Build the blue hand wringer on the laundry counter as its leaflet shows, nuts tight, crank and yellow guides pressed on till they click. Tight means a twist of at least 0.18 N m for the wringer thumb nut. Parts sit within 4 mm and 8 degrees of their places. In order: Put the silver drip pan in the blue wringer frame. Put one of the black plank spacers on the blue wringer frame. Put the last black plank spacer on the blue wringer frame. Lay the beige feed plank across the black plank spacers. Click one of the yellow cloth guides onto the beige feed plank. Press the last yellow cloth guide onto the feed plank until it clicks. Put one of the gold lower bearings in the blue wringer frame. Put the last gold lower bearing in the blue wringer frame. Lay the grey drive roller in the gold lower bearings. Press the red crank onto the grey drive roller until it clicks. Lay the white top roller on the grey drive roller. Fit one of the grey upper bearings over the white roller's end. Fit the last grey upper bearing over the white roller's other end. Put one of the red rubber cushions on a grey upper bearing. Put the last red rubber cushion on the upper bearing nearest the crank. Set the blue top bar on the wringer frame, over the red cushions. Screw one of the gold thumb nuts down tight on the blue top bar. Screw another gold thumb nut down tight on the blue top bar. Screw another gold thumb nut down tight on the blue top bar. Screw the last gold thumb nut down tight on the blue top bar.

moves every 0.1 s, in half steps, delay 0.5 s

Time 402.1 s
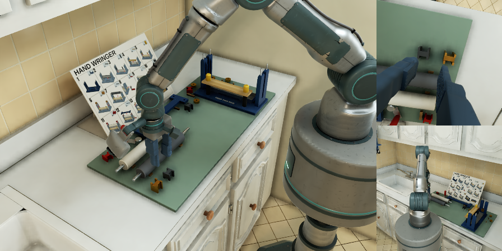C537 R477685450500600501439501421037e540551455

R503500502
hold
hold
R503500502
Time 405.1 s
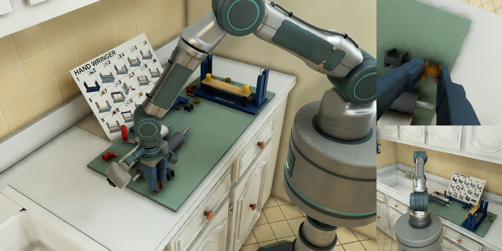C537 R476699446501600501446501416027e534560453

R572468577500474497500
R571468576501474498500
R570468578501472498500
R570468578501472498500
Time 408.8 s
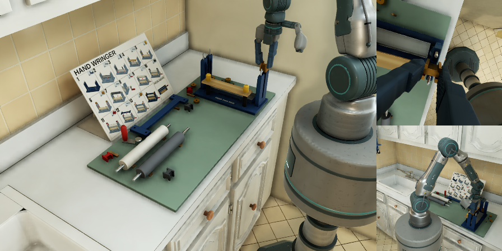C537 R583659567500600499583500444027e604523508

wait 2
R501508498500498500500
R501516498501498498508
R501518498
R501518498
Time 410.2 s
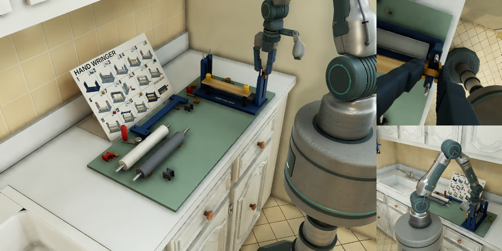C537 R582668566500600500583499445027e601527515

R501524498
R500530497
R500536497
R501540498
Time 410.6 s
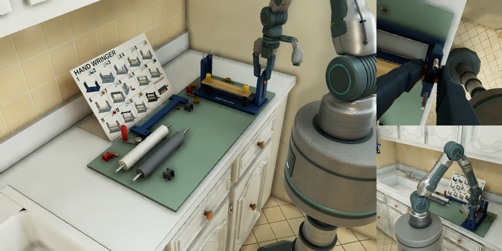C537 R582673566501600500583499445027e600530518

R501536498
R501526498
R500512497
hold
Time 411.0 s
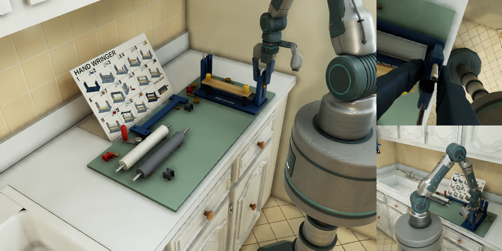C537 R582679566501600500583499445027e598533523

hold
R501500498500500500510
R501500498500500500507
hold
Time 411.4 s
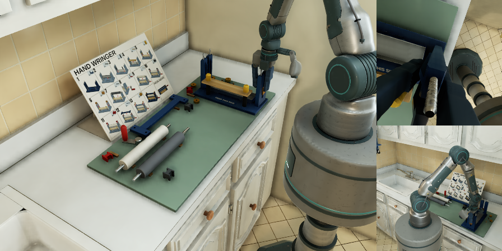C537 R582685566501600500583499445027e597536527

hold
R501496498
R502472497
R504444495
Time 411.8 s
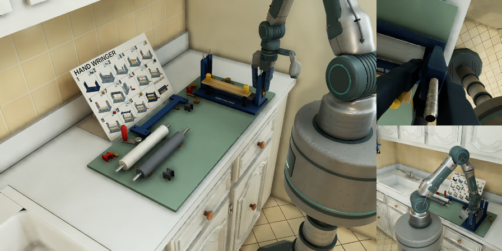C537 R582685566501600499583499445037e597537527

R505416494
R504402495500502500518
R498398496499518502500
R490404490499536502500
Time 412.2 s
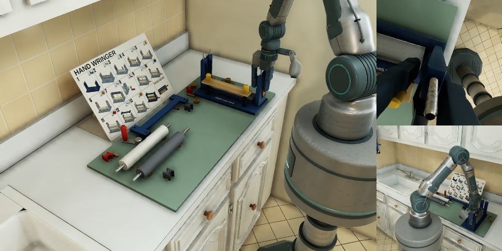C537 R582683567501600499583499444034e597535525

R466432472500550500500
R439464455498558499500
R422496443497562500500
R419516441499562502500
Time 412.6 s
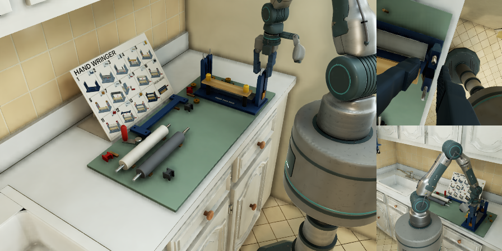C537 R582663566500600500580500440039e603525511

R417526437499564502500
R415528436499566502500
R415530436499566502500
R414530438499564502500
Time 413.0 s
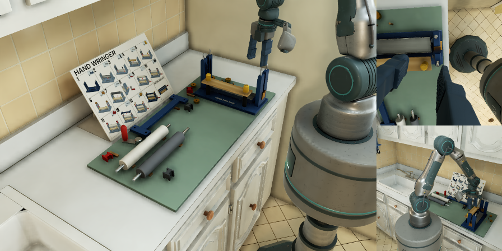C537 R573653560501600500555499416052e603521502

R414530438500564503500
R414532435500566503500
R414530435499566504500
R414530438498566503500
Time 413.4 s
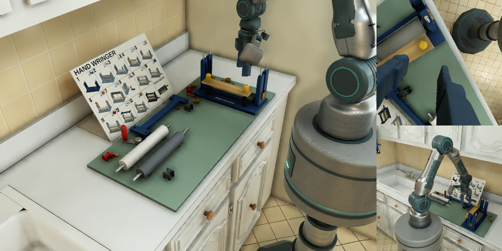C537 R554659545501600500503500400052e592522499

R414530438499566502500
R414530438499566502500
R415530436500566503500
R415530436500566503500
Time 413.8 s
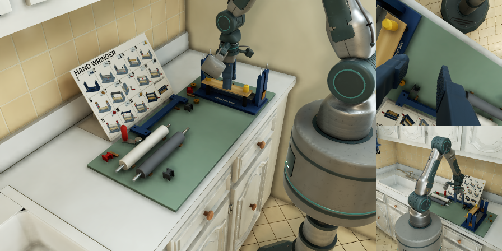C537 R535665532501600500456501410052e580526496

R415532436500566503500
R414532438500566503500
R414530438498566503500
R415530436498566503500
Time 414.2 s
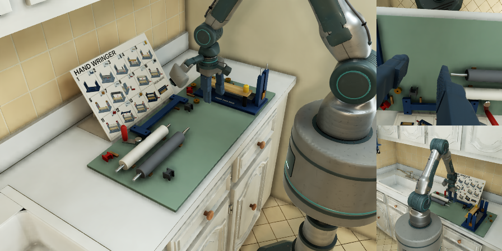C537 R517671519502600500419501442052e567532493

R415532436500564503500
R417532437502564501500
R422530443499560502500
R434530452499554502500
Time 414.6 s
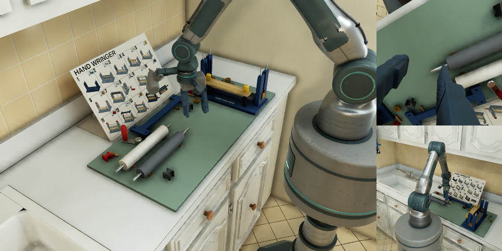C537 R499677506501600500401501488052e554539487

R456532468500540503500
R479530482500528503500
R494520495
R500508500499504502500
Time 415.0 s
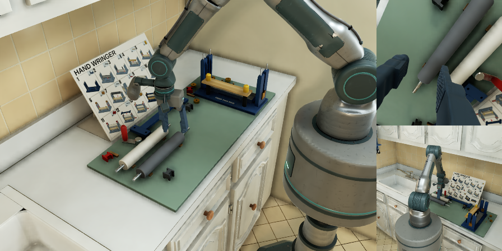C537 R481683493502600500406502534052e543549481

hold
R503500500
hold
hold
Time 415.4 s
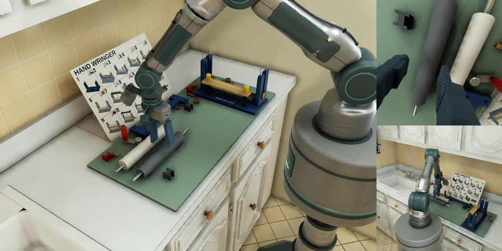C537 R474689489501600500416501555052e538555478

hold
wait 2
R503522502
R503542502
R502554501
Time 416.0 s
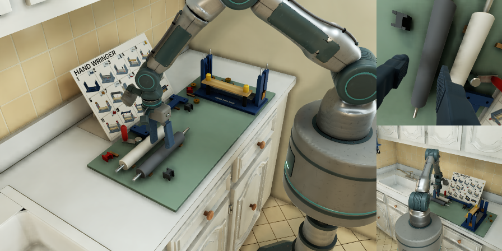C537 R474689489501600500416501555052e538555478

R503550500
R504540498
R504528498
R504514498
hold
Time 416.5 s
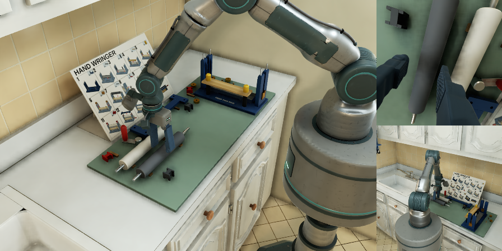C537 R474696489501600500416501555052e535560479

hold
R502500501500500500478
hold
hold
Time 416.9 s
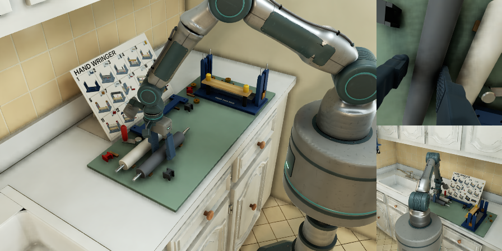C537 R475703489501600500416501555052e532564479

R501500498
hold
hold
hold
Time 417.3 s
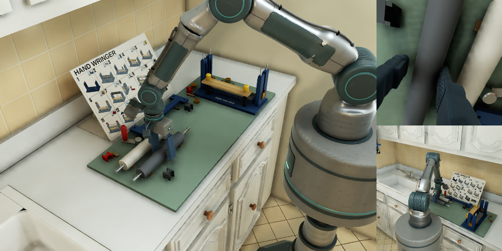C537 R475703489501600500416501555048e532564480

hold
R503476502
R509454509500502500500
R529448531496512495500
R549456555494524491500
R560462574491532489500
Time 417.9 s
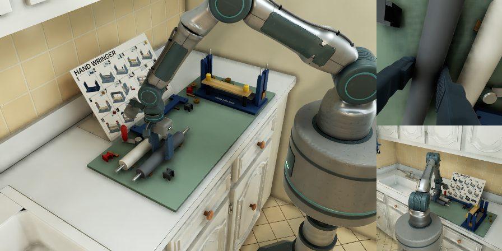C537 R475703489501600500416501555041e532564479

R567464578489534487500
R567464581488534489500
R567462581488534489500
R568464579488534489500
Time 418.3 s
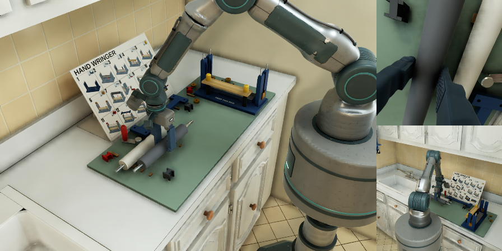C537 R480694495503600498422504562041e538557483

R567464578487534491500
R565464577486534492500
R565464577486534492500
R564464579488534493500
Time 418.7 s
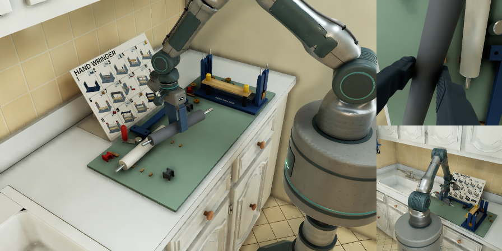C537 R494686512509599487441516579041e546551496

R564464579486534495500
R565464577486534495500
R565464577485534497500
R562464578485534497500
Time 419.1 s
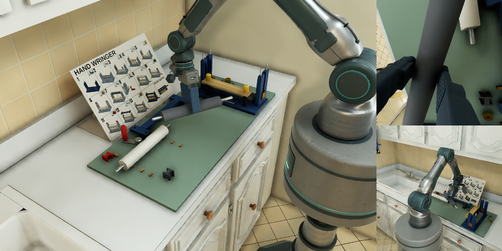C537 R508679529510596474464528589041e556548509

R564464579484534498500
R562464578486534499500
R562464578484534501500
R561464576486534502500
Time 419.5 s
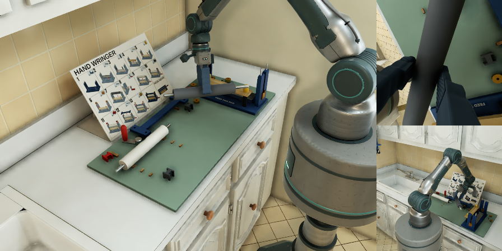C537 R520672544505593464486537592041e564547518

R562466578485534504500
R564470579485534504500
R561482579486534505500
R554510569488532506500
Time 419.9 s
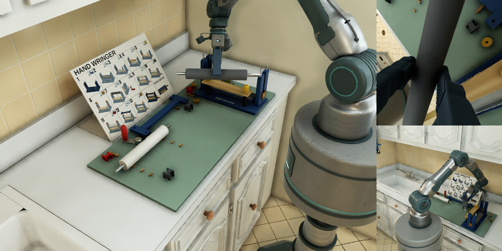C537 R534663564493587452512549586041e578549531

R541540552488530506500
R523550529491522506500
R510540510495514504500
R503520500499508502500
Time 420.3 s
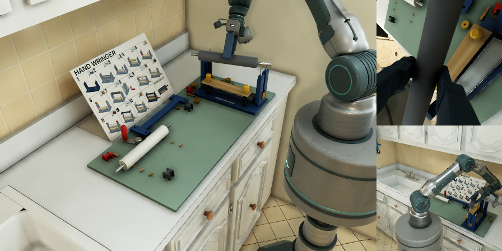C537 R546657579479582447530557576041e588552539

hold
hold
hold
hold
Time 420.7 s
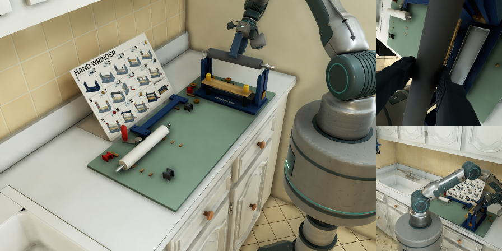C537 R553666589465576445541565564041e596563550

R501498496
hold
R501498496
hold
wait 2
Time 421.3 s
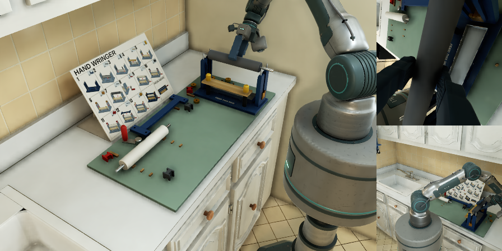C537 R553667590464576446542565563041e597563550

R502508497
R502516497
R502522497
R501522498
R501520498
R501520498
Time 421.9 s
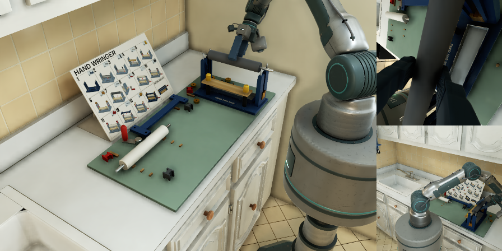C537 R553667589464576446542565563041e597563550

R502526497
R502534497
R501544498
R501552498
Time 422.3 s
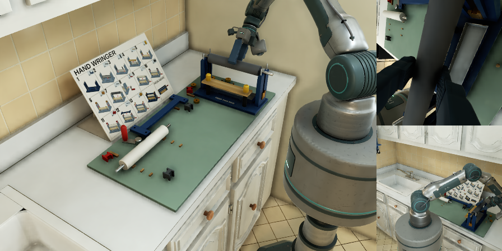C537 R553672589464576446542565563041e596566551

R502554497
R502550497
R501538498
R501524498
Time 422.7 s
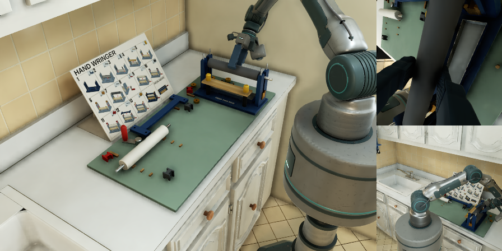C537 R553679589464576446542565563041e595571554

R501510498
hold
hold
R502500497500500500510
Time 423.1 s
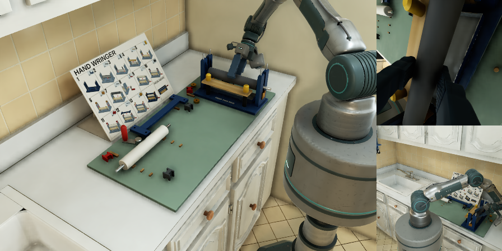C537 R553690589464576446542565563041e595578557

R502500497500500500505
hold
hold
R503496500
R512482514
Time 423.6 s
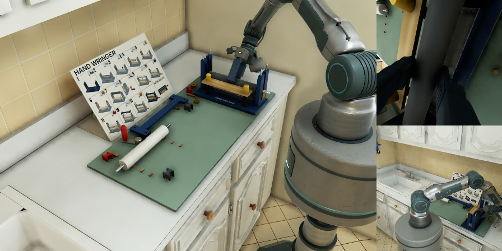C537 R553692589464576446542565563041e594579557

R522460528
R525432530
R521412525
R511398513
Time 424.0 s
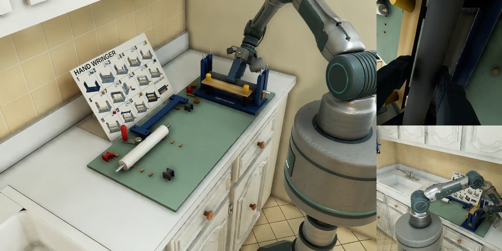C537 R553692589464576446542565563046e595579557

R498396499500498500487
R478402479501494498500
R460416463501488496500
R442446448501476488500
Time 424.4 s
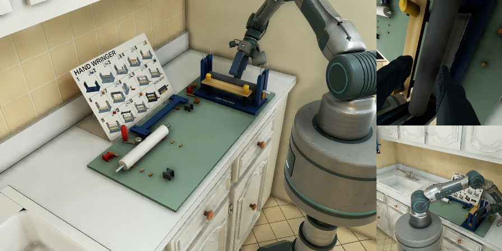C537 R557682595464576446542565563046e598574556

R432478438502464484500
R423500432504458481500
R423512432506456482500
R423516432507456483500
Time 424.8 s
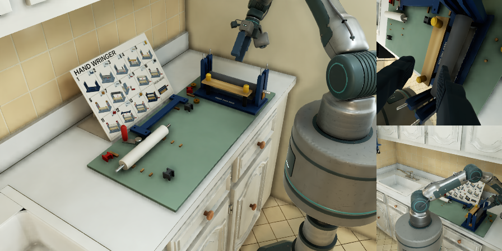C537 R554660593466577446541564565033e596561549

R425516433510456483500
R425516433510456483500
R425516436512458484500
R424516437512458487500
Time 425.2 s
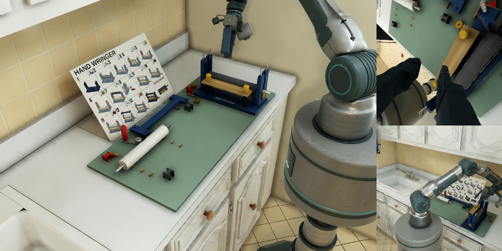C537 R539656580491581443530557576033e580560541

R423516436514458488500
R423518436515458486500
R423516436517458487500
R422516438517456490500
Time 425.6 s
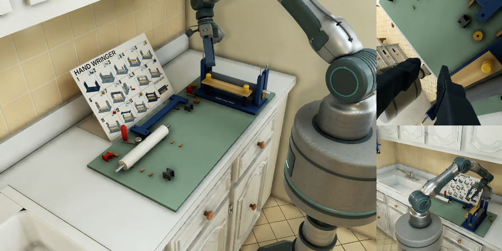C537 R523660567520585450510549587033e562564532

R420516440516456492500
R420516440518458493500
R420516440519458494500
R418516440519458494500
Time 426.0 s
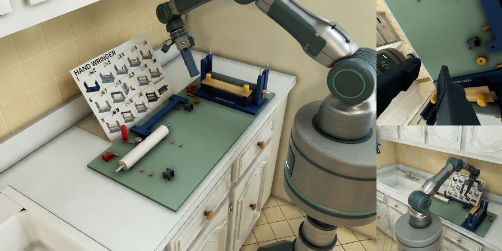C537 R506663554542586470486539591033e546570519

R418516440520458497500
R418516440518456499500
R416514442520456500500
R416516442522456501500
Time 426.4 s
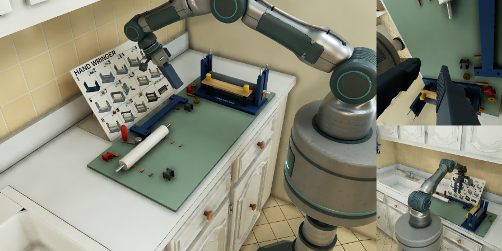C537 R488666541553585496459529586033e533579503

R416516442520456503500
R415516440519458504500
R415520443519458504500
R425532450520458507500
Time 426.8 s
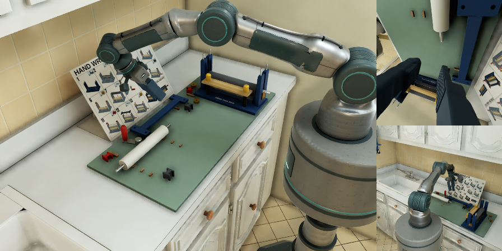C537 R470669528552582525434520572033e523591487

R438544460517462507500
R462544477512472507500
R483542493508480503500
R497522500503490502500
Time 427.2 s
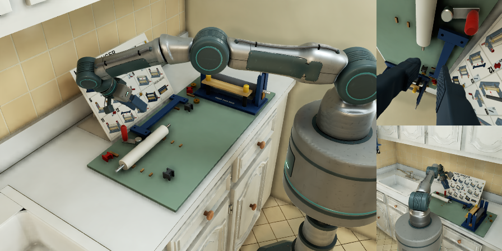C537 R451673515538577551414509550033e519607472

R502510501500496503500
hold
hold
hold
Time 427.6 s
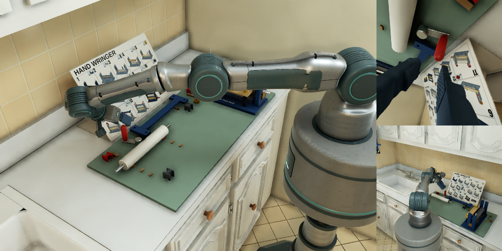C537 R440681508521571567404502528033e518612464

hold
R505500504
R505500506
hold
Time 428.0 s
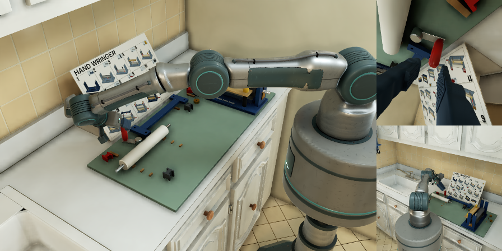C537 R439683508518570569403501525033e518610464

hold
hold
R505522506
R507544515
R509556521
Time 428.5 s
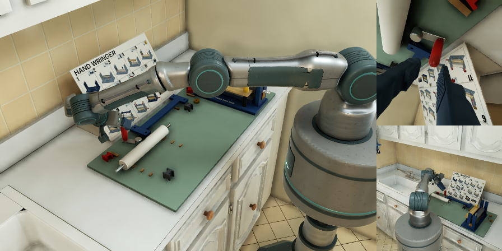C537 R439683509518571568403501525033e518609464

R509550519
R509540514
R511528508
R509512504
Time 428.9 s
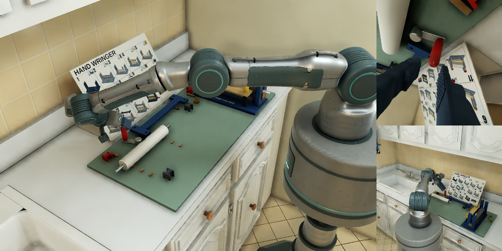C537 R440686510518571568403501525033e518613465

R504504501
hold
R503500500500500500476
hold
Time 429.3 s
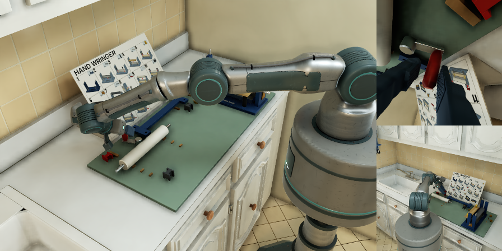C537 R441696513518571568403501525033e518618467

hold
hold
hold
hold
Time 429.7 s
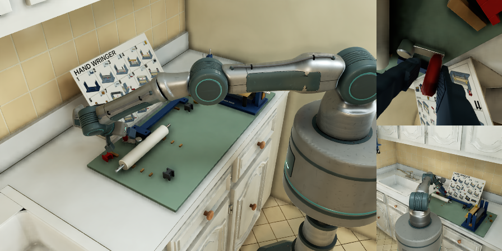C537 R441697513518571569403501525033e518618467

hold
hold
hold
hold
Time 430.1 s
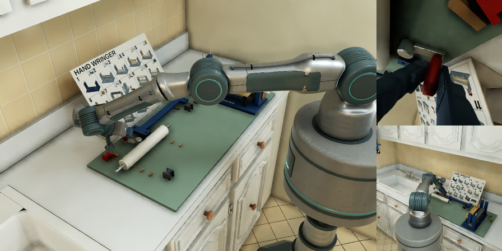C537 R441697513518571569403501525021e518618467

R503470500
R504438501499502502500
R516412502492514501500
R535410506483526500500
R561424515477530501500
R590444523476532502500
R606464528478532504500
R609476530476532505500
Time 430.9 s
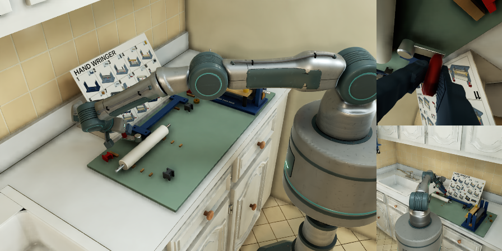C537 R442689513518571568404500526021e518607468

R609482530476532505500
R609482530478532506500
R608482529480532507500
R608482529479532509500
